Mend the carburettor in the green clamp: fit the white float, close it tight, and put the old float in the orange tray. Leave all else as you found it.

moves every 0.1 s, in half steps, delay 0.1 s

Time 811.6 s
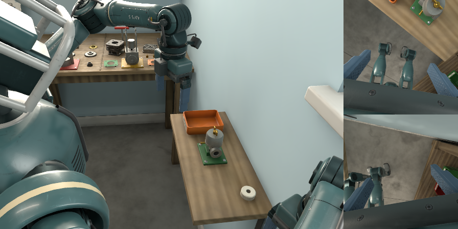C536 R558623308501600500551500414110e504569255 L505603410500600500552500414110e446560454

hold
B500501500
B500503501
B501507503
B501511504
B501515505
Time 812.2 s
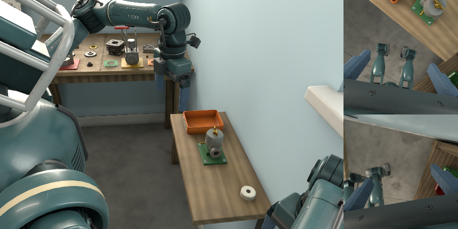C536 R558623309501600500552500414110e504569256 L504603412499600500552500415110e445560456

B501518506
B502522507
B502525508
B502527509
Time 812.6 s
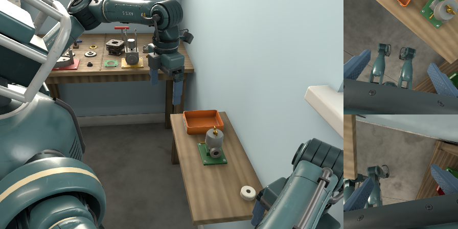C536 R555623318501600500553500415110e502569264 L500603420500600500553500415110e439560463

B502529510
B502532511
B502534512
B503536512
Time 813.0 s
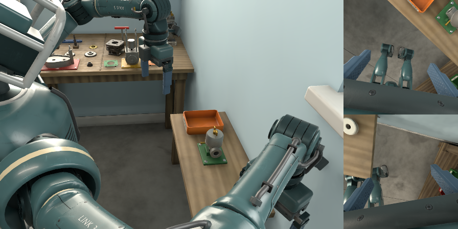C536 R550623333501600500555500417110e499569278 L492603433499600500556500417110e431560474

B503538513
B503539513
B502539513
B502540513
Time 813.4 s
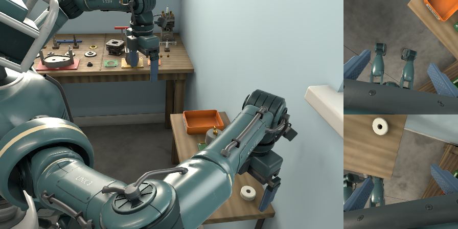C536 R544623353501600500559500419110e495569295 L482603450500600500559500419110e419560489

B503540514
B503540514
B503539514
B502539513
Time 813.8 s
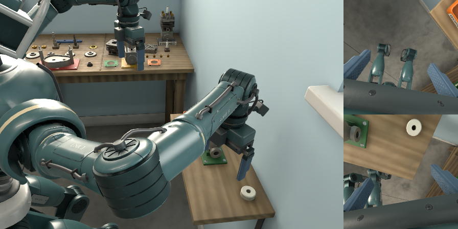C536 R536623373501600500562499421110e489569313 L470603468500600500562500422110e405560504

B503538513
B503536512
B502533511
B502531510
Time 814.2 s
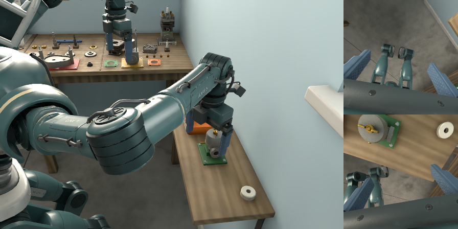C536 R527622391501600500565499424110e483569330 L458603484500600500565500424110e392560517

B502529510
B502526509
B502524508
B502521507
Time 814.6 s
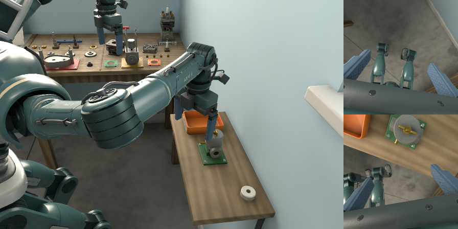C536 R520622406501600500567499426110e478569343 L448603496500600500567500426110e382560528

B501517506
B501513505
B501510503
B500507502
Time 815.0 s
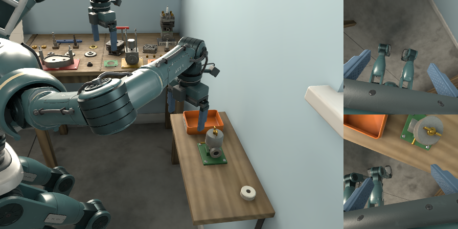C536 R516622414501600500568499427110e475569351 L442603503500600500569500427110e375560534

hold
hold
hold
hold
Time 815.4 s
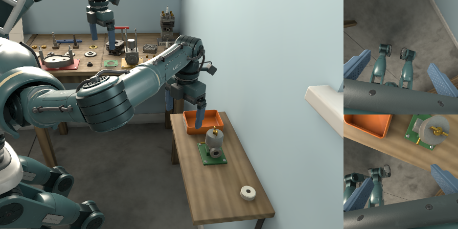C536 R515622416501600500569500427110e474569353 L441603505500600500569500427110e374560535

hold
hold
hold
R508500498500516500460
R516500497500534502460
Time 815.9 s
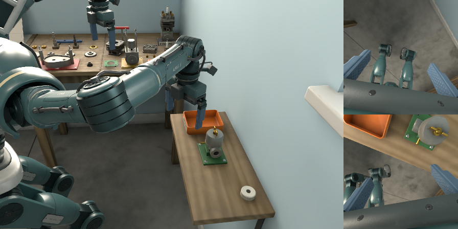C536 R515623416501600500568500427110e474569353 L441603505500600500569500427110e374560535

R526500497500554502460
R534500495500566500460
R536500495498572500460
R536500495500572500460
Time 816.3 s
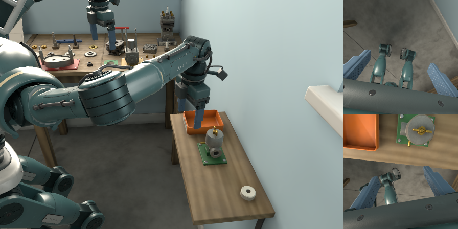C536 R520623415500600500539500408080e474567355 L441603505500600500569500427110e374560535

R536500495500572500500
R536500495500572500500
R536500495498572498500
R536500495498572498500
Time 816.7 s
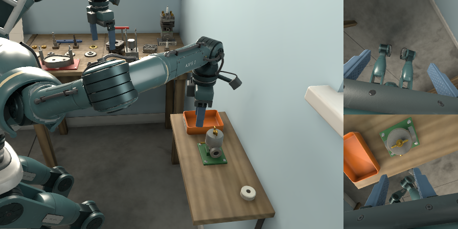C536 R527622414499600500487500401044e475563360 L441603505500600500569500427110e374560535

R536500495500572500500
R536502495500572500500
R536502495500572500500
R534502495500570498500
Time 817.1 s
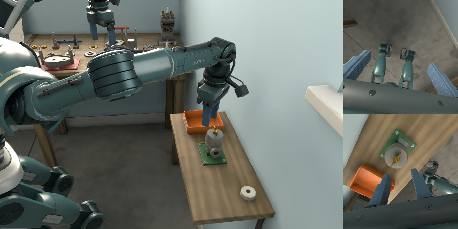C536 R535623413499600500439500421040e477561366 L441603505500600500569500427110e374560535

R528510497500558498500
R522518496500544500500
R514516497500526500500
hold
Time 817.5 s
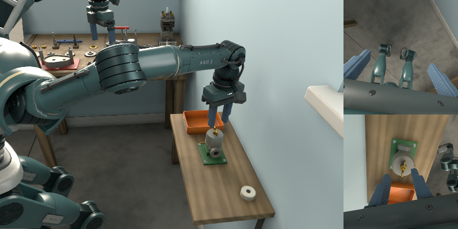C536 R541625412500600500411500454040e479561371 L441603505500600500569500427110e374560535

hold
hold
R493500495500500500496
R486504491500502500500
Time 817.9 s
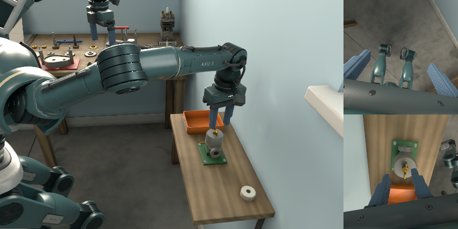C536 R542625412500600500409500457040e479561371 L441603505500600500569500427110e374560535

R486516493
R493530495500502500500
R500528498
R500520500500500500464
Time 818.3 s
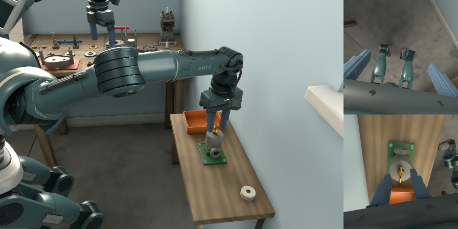C536 R539629411500600500409500459036e479562368 L441603505500600500569500427110e374560535

R500510500
R500506500
hold
hold
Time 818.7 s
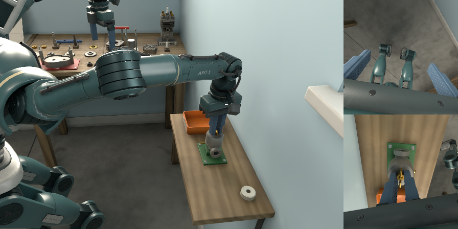C536 R540631411500600500409500459013e479562368 L441603505500600500569500427110e374560535

R500502500500494500500
R500502500500484500500
R500502500500450500500e502504498
R500502500500422502500
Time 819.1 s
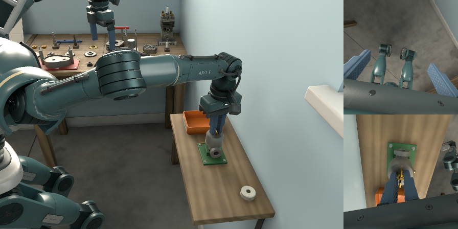C536 R540631411500600500411500454012e479563368 L441603505500600500569500427110e374560535

R500502498500440502500
R500502498500476500500
hold
hold
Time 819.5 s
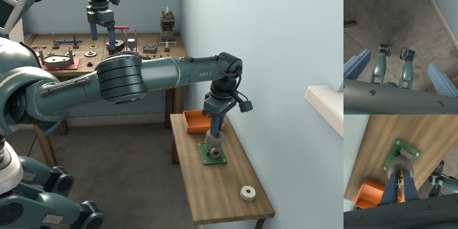C536 R540631411500600500435500424012e480564367 L441603505500600500569500427110e374560535

R500502500500500500524
hold
hold
hold
